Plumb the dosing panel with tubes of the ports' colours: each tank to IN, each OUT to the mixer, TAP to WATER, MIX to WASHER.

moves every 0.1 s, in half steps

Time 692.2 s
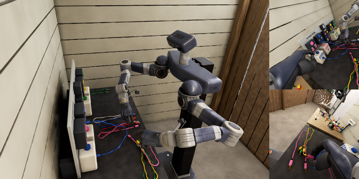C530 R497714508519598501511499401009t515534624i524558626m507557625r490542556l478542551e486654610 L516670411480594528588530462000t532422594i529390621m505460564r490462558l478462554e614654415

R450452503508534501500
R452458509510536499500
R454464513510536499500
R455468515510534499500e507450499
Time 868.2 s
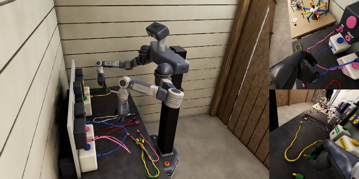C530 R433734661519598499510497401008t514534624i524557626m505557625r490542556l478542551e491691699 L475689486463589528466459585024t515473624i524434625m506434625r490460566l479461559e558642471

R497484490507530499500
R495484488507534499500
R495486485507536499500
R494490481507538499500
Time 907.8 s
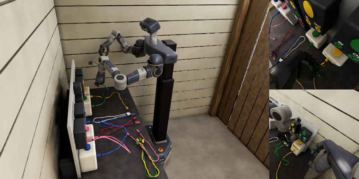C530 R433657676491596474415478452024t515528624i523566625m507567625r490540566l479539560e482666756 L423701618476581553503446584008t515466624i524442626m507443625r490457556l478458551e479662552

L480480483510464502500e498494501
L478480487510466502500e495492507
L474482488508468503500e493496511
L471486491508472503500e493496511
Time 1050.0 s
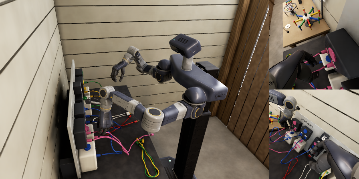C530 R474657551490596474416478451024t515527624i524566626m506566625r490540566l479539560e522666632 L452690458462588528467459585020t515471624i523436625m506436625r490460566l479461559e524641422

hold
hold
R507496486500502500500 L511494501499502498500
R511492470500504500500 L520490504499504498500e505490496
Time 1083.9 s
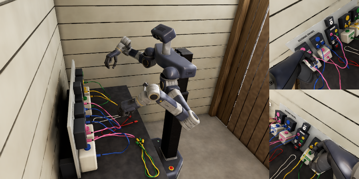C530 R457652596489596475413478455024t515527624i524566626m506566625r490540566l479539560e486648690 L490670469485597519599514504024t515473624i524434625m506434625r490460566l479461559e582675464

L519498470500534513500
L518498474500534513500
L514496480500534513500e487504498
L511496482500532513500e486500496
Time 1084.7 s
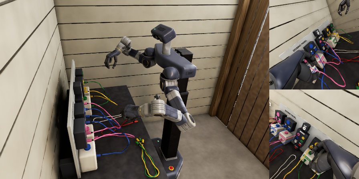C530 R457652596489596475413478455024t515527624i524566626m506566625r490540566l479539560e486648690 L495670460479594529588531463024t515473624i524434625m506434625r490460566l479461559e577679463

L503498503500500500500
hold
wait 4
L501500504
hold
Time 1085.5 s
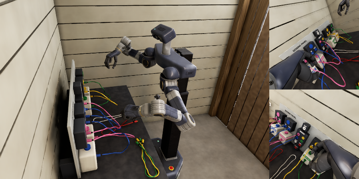C530 R457652596489596475413478455024t515527624i524566626m506566625r490540566l479539560e486648690 L495670460480594529587531462024t515473624i524434625m506434625r490460566l479461559e577679463

hold
hold
B499502500
B495510500
B489521500
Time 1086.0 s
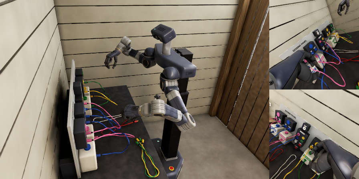C530 R457652596489596474413478455024t515527624i524566626m506566625r490540566l479539560e488648689 L496670460480594528588530462024t515473624i524434625m506434625r490460566l479461559e579679462

B483532500
B478540500
B474547500
B472553501
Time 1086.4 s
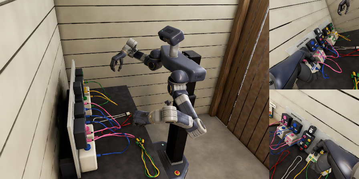C530 R471652581489596475413478455024t515527624i524566626m506566625r490540566l479539560e500648675 L510670445480594529588531463024t515473624i524434625m506434625r490460566l479461559e592679448

B470556501
B470556500
B471554500
B473550500
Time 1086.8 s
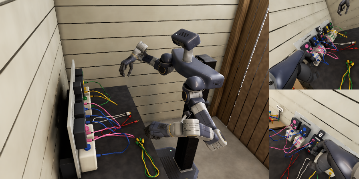C530 R488652562489596475413478455024t515527624i524566626m506566625r490540566l479539560e519648654 L526670426479594529588531463024t515473624i524434625m506434625r490460566l479461559e610679427

B476544500
B481537500
L498496507 B485528500
B491517500
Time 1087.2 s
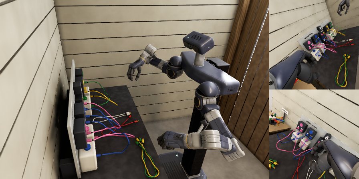C530 R502651546489596475413478455024t515527624i524566626m506566625r490540566l479539560e532648640 L541670410479593529587531463024t515473624i524434625m506434625r490460566l479461559e623679413

B496506500
hold
hold
hold
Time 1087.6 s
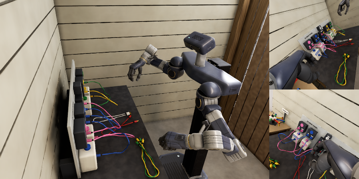C530 R503652546489596474413478455024t515527624i524566626m506566625r490540566l479539560e533648639 L542669409480594528588530462024t515473624i524434625m506434625r490460566l479461559e624679412

hold
hold
hold
hold
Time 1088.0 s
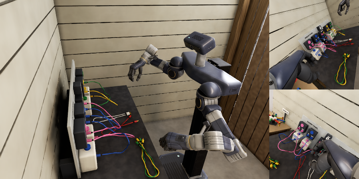C530 R504652544489596475413478455024t515527624i524566626m506566625r490540566l479539560e533648638 L543670408479594529588531463024t515473624i524434625m506434625r490460566l479461559e624679412

hold
hold
Lt499504501i499494502m500503498
Lt499516503i497481503m499515486
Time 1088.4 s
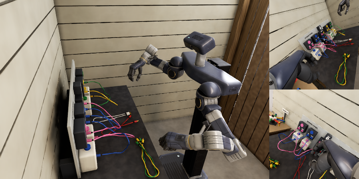C530 R504652545489596475413478455024t515527624i524566626m506566625r490540566l479539560e533648638 L542670408480594529588531463025t515473624i524433626m506435625r490460566l479461559e624679412

Lt500529501i497469501m499523467
Lt501533498i494469497m500517461
Lt501525496i494479495m501506466
hold
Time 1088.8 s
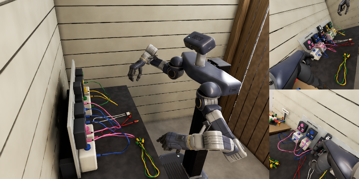C530 R504652545489596475413478455024t515527624i524566626m506566625r490540566l479539560e533648638 L542670408479594529588531463065t515507624i518398625m505456583r490460566l479461559e624679412

Li497497499m501500492
Li499497499m500501497
hold
Rt500499500i500502500
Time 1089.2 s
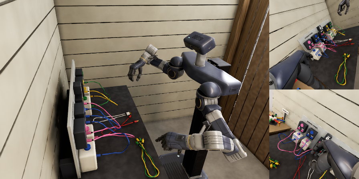C530 R504652545489596475413478455024t515527624i524566626m506566625r490540566l479539560e533648638 L542670408479594529588531463072t515512623i515395624m506457575r490460566l479461559e624679412

Rt500490502i499512502m499492494
Rt500477502i497526502m499479476
Rt500467500i493533499m500478460
Rt501470497i493527496m501487459
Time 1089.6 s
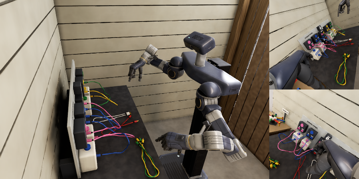C530 R504652545489596475413478455055t515501626i519596627m506544593r490540566l479539560e533648638 L542670408479594529588531463072t515512623i515395624m506457575r490460566l479461559e624679412

Rt500481497i494515496m501497477
Rm500499491
Rm500500495
hold
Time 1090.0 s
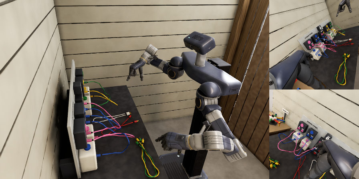C530 R504652545489596475413478455071t515488623i515604624m506543576r490540566l479539560e533648638 L542670408479594529588531463072t515512623i515395624m506457575r490460566l479461559e624679412

R497504500t500503501i500497501 L500494506499498498500t500494501i500504501
R489514493502504499500t500510503i500491503m500500498r500500499l500500499 L495484510497492500500
R476530481504508499500t500507501i500497501m500501500r500499500l500501500 L486470520493486498500t500491501i500509501
R464550467507510496500t500506500i500496500r500499500 L475456535489478493500t500493501i500507501
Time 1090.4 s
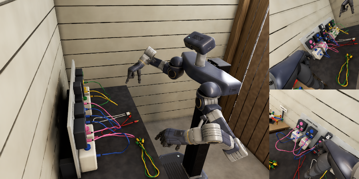C530 R500657542489597477411480458060t515496625i515599626m506544574r490540566l479539559e531647636 L540665411479595524591528469060t515504624i515402625m506457575r490460566l479461559e625677411

R462566456509512495500t500509499i500492499m500500501r500500501 L467450547488470492500t500487500i500513500
R469578448507514496500t500510500i500490500r500501500 L462450554486468493500t500494501i500505501m500500499e494438484
R479582444507512496500t500512500i500490500l500499500e458500444 L459460556487466490500t500499500i500501500
R491586447507512496500t500502500i500498500e459502440 L460474555488466489500t500494500i500506500
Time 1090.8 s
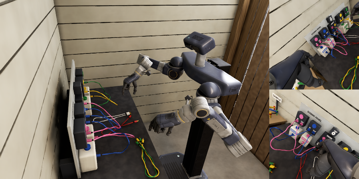C530 R493674530492598485407487465043t515508625i515587626m506543574r490540566l479539560e522647626 L531656422483598509598518490050t516498625i515409626m506457574r490460566l479461559e623664408

R502588451509512498500t500506500i500493500m500500498r500500499l500500499e461508439 L465496548488466489500t500491499i500509499
R512590453507512496500t500502500i500498500m500500499r500499500l501500500e463520432 L471520540488466489500t500491499i500510499m500500501
R522592455506512495500t500510500i500490500m500500501e467526434 L479546531490468488500t500490500i500511500
R529592460506510498500t500510500i500489500m500500501 L488572520492468488500t500489500i500512500
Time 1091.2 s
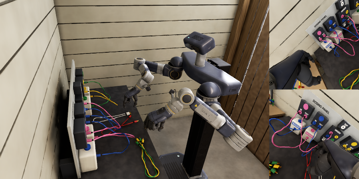C530 R496692521494599490404491472038t515511625i515583626m506543574r490540566l479539560e514651612 L526661428490599498599510510034t515487624i515420625m506457574r490460566l479461559e619652406

R534590466506510498500t500510500i500489500 L498590510494470490500t500490500i500512500
R539590469506510495500t500509500i500487500r500501500 L507598505494474490500t500491500i500511500
R543590474506510495500t500509500i500494500e488542437 L514602504495478491500t499491500i499505500e501524502
R544590478505510496500t500503500i500494500e492540438 L520604502496482493500t500498500i500504500e512534505
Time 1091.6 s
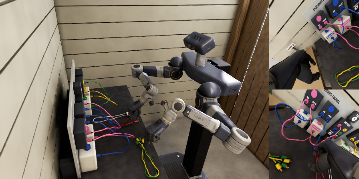C530 R505715513497600496402496480017t515525625i515568626m506543574r490540566l479539560e510660597 L527685429500600492595502532014t515474624i515433625m506457575r490460566l479461559e619656406

R541584481505510496500t500504500e497544444 L524604500496486493500t500497500e515542505
R538578483505508496500t500504499i500493499l500500499e502546451 L527604501t500498499i500504499m500500499e525550510
R531568490505508496500t501511497i501488496m500500497r500500497l500500498e503538461 L528602499499496498500t501491498i501510498m500500498r500500498l500499499e536556517
R523556493t500502500i500500499m500501500r499500500l499500500 L531600502t500498500i500502500m500499500r501500500l500500501e542560522
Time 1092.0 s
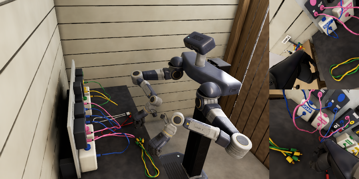C530 R512732510499600500401499486005t515531623i516559624m506543573r490540565l479539559e510669586 L533709429504600491593500537006t516469623i516440624m506457573r490460565l478461559e625667409

R516540494502502499500m500500501r500500501l500500501 L531594505t501492498i501507498m500500499r500500499l500500499e542554525
R510526497i499507502l500500501 L529584507t499502501i499495501m500500501r500500501l501500501e539548527
R504514499 L526572506e535540525
Rt500499500 L524560506e525530523
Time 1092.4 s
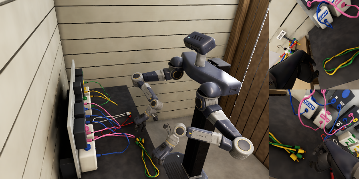C530 R514737508500600500401500487011t515529625i515566625m506544575r490540566l479539560e511673583 L538725430503600491593500537006t515469624i516438625m506457574r490460566l479461559e634678415

L521550506
L518544506
L515534505t500501500
L510522505
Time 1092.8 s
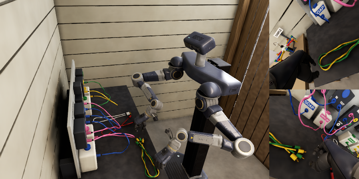C530 R514737508500600500401500487012t515528624i515566625m506544575r490540566l479539560e511673583 L542736431503600491593500537009t515471624i515436625m506456574r490460566l479461560e639683419

L505512503
L504504502
hold
hold
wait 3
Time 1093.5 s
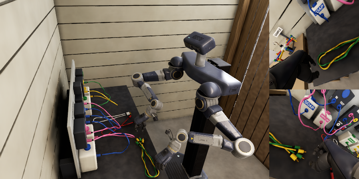C530 R514737508500600500401500487012t515528624i515566625m506544575r490540566l479539560e511673583 L542737431504599491593500537009t515471624i515436625m506456574r490460566l479461560e640684420

R500500506
hold
hold
R503498503
hold
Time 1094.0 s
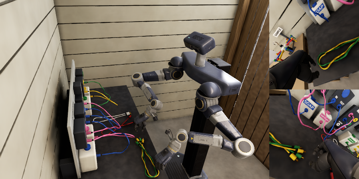C530 R514737509500600500401500487012t515528624i515566625m506544575r490540566l479539560e511673584 L542737431504599491593500537009t515471624i515436625m506456574r490460566l479461560e640684420

R501500502t500502500i500498500 L501500504t500498500i500502500
R502506499t500505499i500496499m500500499r500500499 L501506507t500496499i500503499
R503514492500498500500t500503500i500498500 L499514511500504500500t500498500i500502500
R507526484500496500500t500503499i500497499 L500526516499506498500t500498500i500502500
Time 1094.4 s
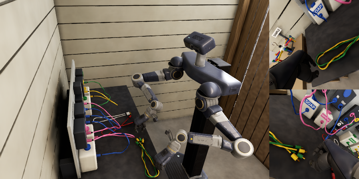C530 R514739507500600500401500486007t515531624i515563625m506543574r490540566l479539560e511674583 L542739432504599491594500535006t515468624i515438625m506457574r490460566l479461560e640685420

R509534479500494500500t501507498i501493498m500500498r500500498l500500498 L500536521499508498500t501494498i501507498m500500498r500500498l500500498e494512502
R506534482t501500500i500499500m500500501r500500501l501500500 L498534520500508500500t500501500i500501500m500500501r500501500l500501500e490500495
R504528489t501505499i501495499m500500499r500500499l500500499 L500528513t501495499i501505499m500500499r500500499l500500499e490488488
R502522496t501509497i502491497m500500497r500500497l500501498 L502522506t499503502i499497502m500500501r500500501l500500501e492492491
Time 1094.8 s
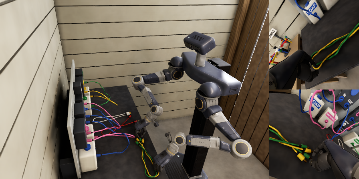C530 R515746504500600501401500484003t516534623i516560624m506543573r490540565l479539559e512677579 L542746435504599490595500531002t515466623i516442625m506457574r490460565l479461559e638685419

R503518500t499498501i499502501m500500501r500500501l500500501 L501518504t500499500i500501500e496502498
R503514503t499499501i499501501m500500501r500500501l500500501 L500512503t500493498i501508498m500500498r500500498l500499499
R501508502t499492503i498507503m500500503r500500503 L503508503t500500501i500498500m500500501r500500501l500500501
R500504503l500500501 Lt500502501m500500501r500500501
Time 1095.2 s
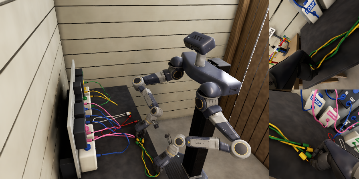C530 R515749504500600500401500484001t515535624i516559625m506543573r490540566l479539559e513679579 L542750435504599490595500531000t515463623i516446624m506457573r490460565l479461559e638685419

R501500502500498500500 L501500502l500500501
Rt500499500i500501500 Li499496501
Rt500505500i501496500 Lt500497500i500500501
Rt500507500i501494500 Lt500495500i500503501
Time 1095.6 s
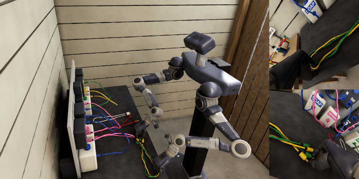C530 R515749504500600500401500483003t515534625i516560626m506543574r490540566l479539560e513679579 L542750435504599490595500531001t515465624i516441625m506456575r490460566l478461560e638686420

Li500504500
Rt500506500i501494500 Lt500496500i501506500
Rt500504498i500495498r500500499 Lt500496500i501506499
Rt501510496i502489496m500500498r500500498l500500498 Lt500496500i501506499
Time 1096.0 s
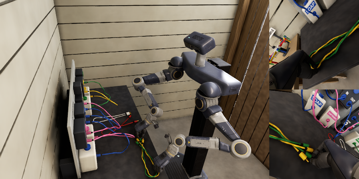C530 R515749504500600500401500483000t515537625i516556626m506543574r490540566l479539560e513679579 L542749435503599490595500531000t515460625i516445626m506457575r490460566l478461560e638686420

Rt502516493i503483492m500500497r500500497l501500497 Lt500495500i501507498
Rt502518493i503483493m500500497r500500497 Lt500494500
Rm500500497r500500497l501501497 Li500503499
Rm500500497r500500497 Lt500493497i501509497m500500499r500500499
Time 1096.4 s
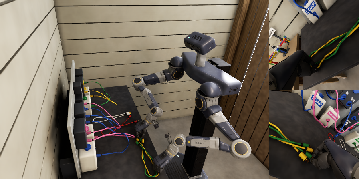C530 R515749504500600500401500483000t515539624i516555626m506544570r491540562l479540556e513679579 L542749435503599490595500531000t515458626i516445626m506457575r490460566l478461560e638685419

Ri503483493m500500497r500500497l500500498 Lt501487494i503517494m500500497r500500497l501500497
R500500503m500500497r500500497l500500498 Lt502480492i504523491
Lm500500497r500500497
Rm500500497r499500497l500501498 Lm500500497r500500497l501500498
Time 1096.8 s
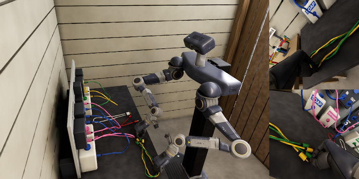C530 R515749504500600500401500483000t515539624i516555626m506544567r491540559l479540554e513679579 L542749435503599490595500531000t516458625i517447626m506456571r490460563l479461557e638685419

Lm500500497r500500497l501500498
Rm500500497r500501498l500501498 Lm500500497r500500497l500500498
Lm500500497r500500497l500500498
Lm500500497l500500498
